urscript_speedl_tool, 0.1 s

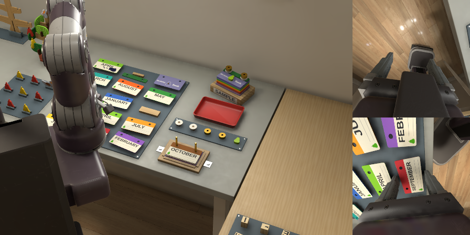R -303 1215 1242, 0 100 1, -39 1 -92, 68. L -814 1135 1230, 0 100 0, 94 0 35, 94. Base. Camera 1235, -2 69 73, 100 3 0

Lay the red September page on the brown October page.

speedl(in_tool([-0.001, 0.004, -0.003, 0.00, 0.00, 0.00]), a=5) # right
rq_move(114) # right
speedl(in_tool([0.000, 0.000, 0.000, 0.00, 0.00, 0.00]), a=5) # left
rq_move(0) # left
set_base([0.000, 0.000, 0.00])
